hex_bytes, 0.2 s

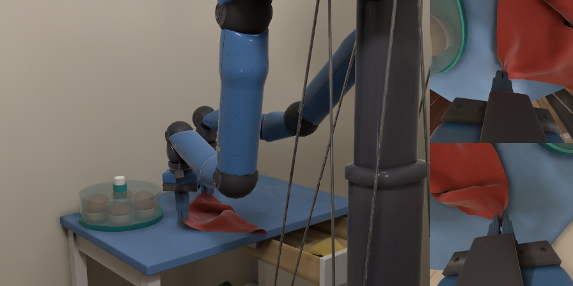R -37 531 1872, 1 100 1, -86 0 51, 9. L -102 540 1660, 0 100 0, 98 0 -18, 2. Base. Camera 1401, -1 20 98, 100 3 0

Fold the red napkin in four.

79671171075A7C6841E8E83182F70C86783C8D7F20800800800
